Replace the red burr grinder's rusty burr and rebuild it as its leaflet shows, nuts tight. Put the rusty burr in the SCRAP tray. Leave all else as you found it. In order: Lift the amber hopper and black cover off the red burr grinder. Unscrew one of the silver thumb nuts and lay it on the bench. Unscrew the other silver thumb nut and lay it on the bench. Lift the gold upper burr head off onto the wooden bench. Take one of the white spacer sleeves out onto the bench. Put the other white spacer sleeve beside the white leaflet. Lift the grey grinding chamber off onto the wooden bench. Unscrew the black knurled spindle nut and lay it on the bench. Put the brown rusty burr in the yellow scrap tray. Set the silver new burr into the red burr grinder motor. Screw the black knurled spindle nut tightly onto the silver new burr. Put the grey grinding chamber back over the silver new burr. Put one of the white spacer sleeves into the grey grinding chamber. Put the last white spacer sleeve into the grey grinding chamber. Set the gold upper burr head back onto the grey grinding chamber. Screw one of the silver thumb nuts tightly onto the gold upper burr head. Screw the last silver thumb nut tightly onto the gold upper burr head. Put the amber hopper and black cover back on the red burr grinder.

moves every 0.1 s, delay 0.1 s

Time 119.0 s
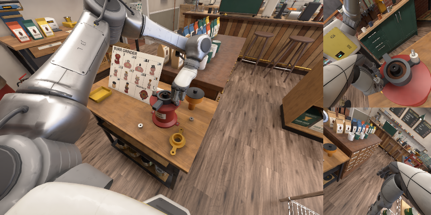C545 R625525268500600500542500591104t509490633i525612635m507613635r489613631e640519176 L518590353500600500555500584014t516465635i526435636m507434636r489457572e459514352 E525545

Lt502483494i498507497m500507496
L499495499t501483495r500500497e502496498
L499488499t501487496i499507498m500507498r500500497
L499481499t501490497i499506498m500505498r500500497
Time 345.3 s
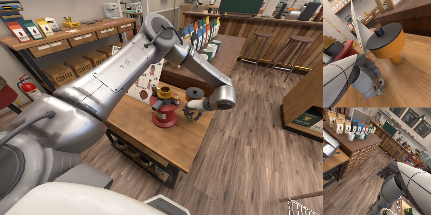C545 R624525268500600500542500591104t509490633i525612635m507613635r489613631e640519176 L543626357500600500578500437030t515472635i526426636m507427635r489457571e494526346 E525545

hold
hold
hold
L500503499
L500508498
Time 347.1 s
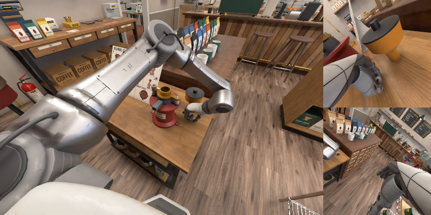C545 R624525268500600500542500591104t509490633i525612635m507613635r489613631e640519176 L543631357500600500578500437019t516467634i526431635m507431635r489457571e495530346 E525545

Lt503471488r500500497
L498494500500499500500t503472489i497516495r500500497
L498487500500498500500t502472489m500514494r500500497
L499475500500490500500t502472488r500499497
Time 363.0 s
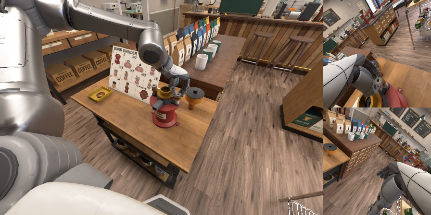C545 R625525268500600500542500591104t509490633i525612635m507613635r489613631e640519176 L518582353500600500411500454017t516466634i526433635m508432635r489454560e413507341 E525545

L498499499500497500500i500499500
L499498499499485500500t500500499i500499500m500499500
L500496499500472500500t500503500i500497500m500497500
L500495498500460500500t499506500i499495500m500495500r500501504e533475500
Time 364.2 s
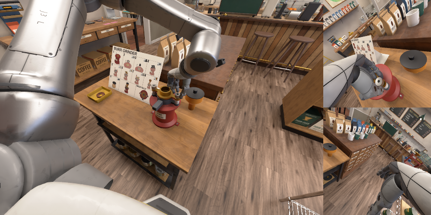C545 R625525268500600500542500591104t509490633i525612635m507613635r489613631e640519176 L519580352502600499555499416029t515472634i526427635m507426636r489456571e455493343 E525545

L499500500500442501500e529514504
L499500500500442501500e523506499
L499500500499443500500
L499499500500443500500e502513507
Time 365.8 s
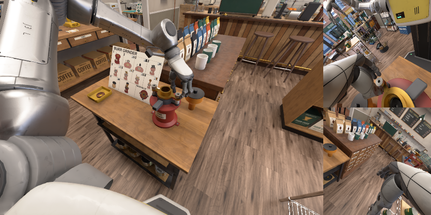C545 R625525268500600500542500591104t509490633i525612635m507613635r489613631e640519176 L519580353498600501421498561029t515472634i526427635m507426636r489456571e426500343 E525545

L499503499500463498500e482496490
L500503499500478498500
hold
hold
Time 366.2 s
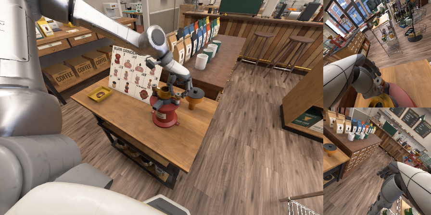C545 R625524268500600500542500591104t509490633i525612635m507613635r489613631e640519176 L519582353500600500401500510029t515472634i526427635m507426636r489456571e418497338 E525545

hold
Lt500499500i500501500m500502500
Lt501496500i500505500m500506500
hold
Lt501496500i500505500m500506499
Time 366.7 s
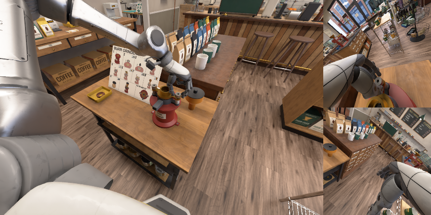C545 R625524268500600500542500591104t509490633i525612635m507613635r489613631e640519176 L519582352500600500400500510023t515469634i526430635m507430636r489456571e418497338 E525545

Lt500501500i500505500m500503499
Li500505500m500501500
Lt500494499i499502499m500503499
Lt502480494i498507497m500509496r500500497
L498499500500501500500t503473491i498510495m499512494
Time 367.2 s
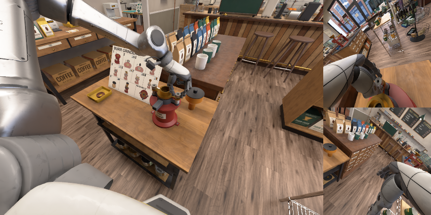C545 R625524268500600500542500591104t509490633i525612635m507613635r489613631e640519176 L519582352500600500400500510019t515469634i526434636m507433636r489456571e417497338 E525545

L498499500500512500500t502475492i498511496r500500497
L499499500501526500500t502476492i498512496m499512495r500500497
L499499501500541500500t502474490i497514495m500514494r500500497
L498499501500552500500t503470488i497516494m500515493r500500497
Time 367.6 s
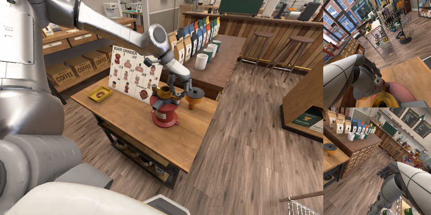C545 R625524268500600500542500591104t509490633i525612635m507613635r489613631e640519176 L518582353500600500411499545017t516466634i526433635m506433635r489456566e420504343 E525545

L499500501500556500500t503468486i497518493m500517492r500499497
L500500501500557500500t503469487r500499497
L500499500500558501500t503469487r500499497
L500499500500558501500t503469487m499518492e556505510
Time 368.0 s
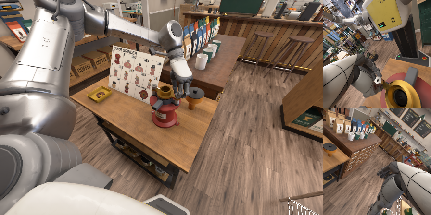C545 R625524268500600500542500591104t509490633i525612635m507613635r489613631e640519176 L518582353501600500465500594016t516465634i526434635m507433635r489455563e432511350 E525545

L500500500500557501500t503469487r500499498
L500500500501558501500t503469487
L500499499501558501500t503469487r500499499
L500499499501557501500t503469487e539489493
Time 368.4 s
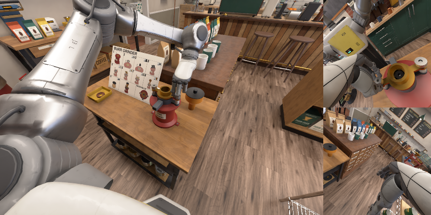C545 R625525268500600500542500591104t509490633i525612635m507613635r489613631e640519176 L518582353502600499549500587016t516466634i526434635m506433635r489454560e453513353 E525545

L500500499502557501500t503468487m500517492e536473485
L500499499502558501500t502469487e529466481
L499499499501558501500t502468487e518472484
L499499499501557501500t502468487
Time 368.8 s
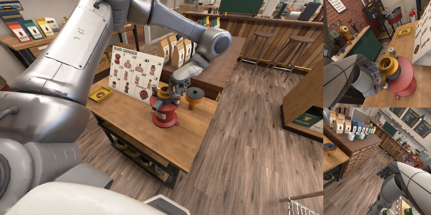C545 R625525268500600500542500591104t509490633i525612635m507613635r489613631e640519176 L518582353501600499600499508016t516466634i526434635m507433635r489454560e467501346 E525545

L499499499501558500500t502468486
L499499499501558500500t502468487e486483492
L499499499501557500500t502468486
L498499499501557500500t502468486
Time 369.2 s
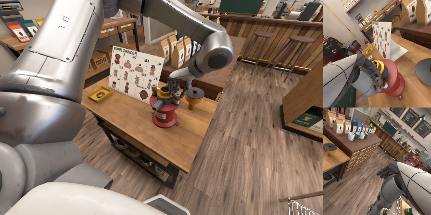C545 R625525268500600500542500591104t509490633i525612635m507613635r489613631e640519176 L519582353500600499577500437016t516466634i526434635m507434635r489454560e463495344 E525545

L498500499500557500500t502468486
L498500499499557499500t502468486
L498499499499557499500t502468487
L498499499500557499500t502468486
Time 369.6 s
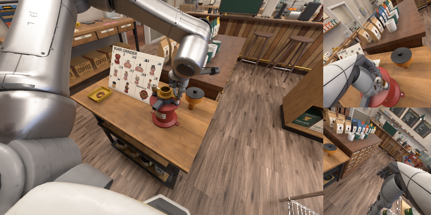C545 R625525268500600500542500591104t509490633i525612635m507613635r489613631e640519176 L519582353499600499501499400016t516466634i526434635m507433635r489454560e446494343 E525545

L498500499500555499500t502468486
L497500499499553499500t502468486e446522495
L497500499499546499500t502468486
L497500500499537498500t502468487
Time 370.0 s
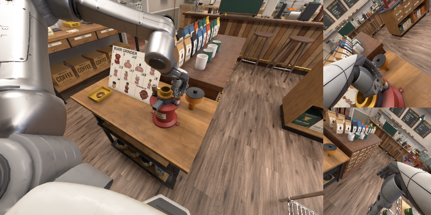C545 R625525268500600500542500591104t509490633i525612635m507613635r489613631e640519176 L519582352498600501423499436016t516466634i527434635m507433635r489454560e418503341 E525545

L498499500499523498500t502468487
L498499500499509498500t502468487i496517494
Lt502468487
Lt502468486
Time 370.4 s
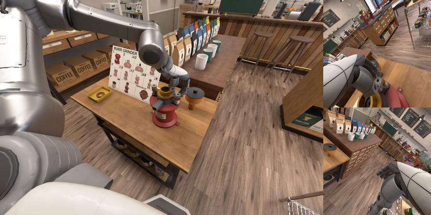C545 R625525268500600500542500591104t509490633i525612635m507613635r489613631e640519176 L518582352500600501411500455016t516466634i526434635m507433636r489454560e413507341 E525545

Lt502471488i497516494m499516492
L498499500499499500500t500487496i499507498m500507497
L498499500499498500500t500501500i501500500m501500500
Li500499500m500499500
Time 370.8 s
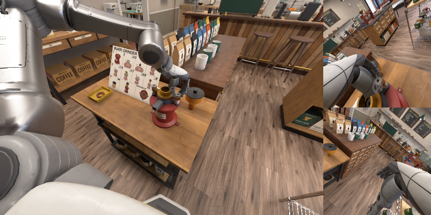C545 R625525268500600500542500591104t509490633i525612635m507613635r489613631e640519176 L518582353500600500412500453018t516467634i527433636m507432636r489454560e412507341 E525545

L498499500500499500500
L499498499500490500500t500500499i499499500m499500500e508490499
L499497498500477500500t500501500i499499500m500499500
L500496498500465501500t499505500i499495499m500495499r500501502
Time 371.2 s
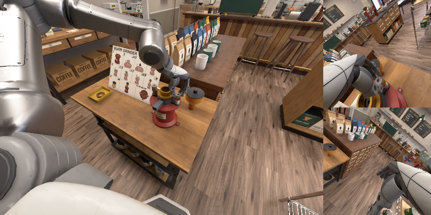C545 R625525268500600500542500591104t509490633i525612635m507613635r489613631e640519176 L518582352500600500417500444021t516468634i526431636m506431636r489454560e414505341 E525545

L501495498500454501500t499504500m500495499r500501505
L501496499501448500500m500497499r500501506e555476504
L501498499501445501500i500499500r500501506e563479503
L501499499501443501500i500501500m500501500r500501505
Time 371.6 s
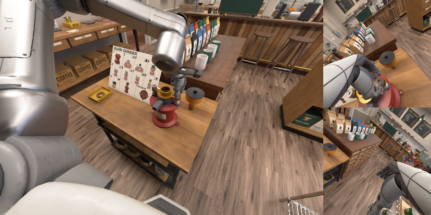C545 R625525268500600500542500591104t509490633i525612635m507613635r489613631e640519176 L519581352501600499483499401030t515472634i525426635m507426635r489455567e436494342 E525545

L500499499501442502500t500500501r500501504
L499499500500443502500r500501503e557499502
L499500500500443501500
L499500499500442501500
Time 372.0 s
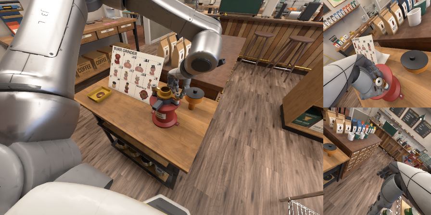C545 R625525268500600500542500591104t509490633i525612635m507613635r489613631e640519176 L519580353501600500556499417029t515472634i525427635m507427635r489457571e453493343 E525545

L499501499499443501500e532515504
L499501500499443501500e526508500
L499500500499443501500e518507501
L499499499500443500500
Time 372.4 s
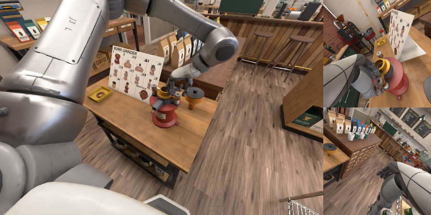C545 R625525268500600500542500591104t509490633i525612635m507613635r489613631e640519176 L519580353500600500599500490029t515472634i525427635m507427635r489457571e467497343 E525545

L498500500500443500500
L497500501499443500500e487516510
L498500500499442499500
L498500499499442498500
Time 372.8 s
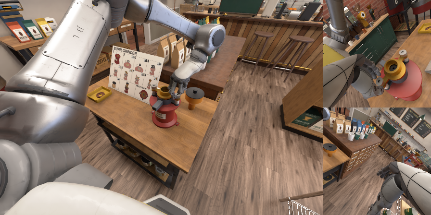C545 R625525268500600500542500591104t509490633i525612635m507613635r489613631e640519176 L519580353499600501572500569029t515472634i525427635m507427635r489457571e465502346 E525545

L498500499499443498500
L498500500499442499500
L498499500499442499500
L498499499499443498500
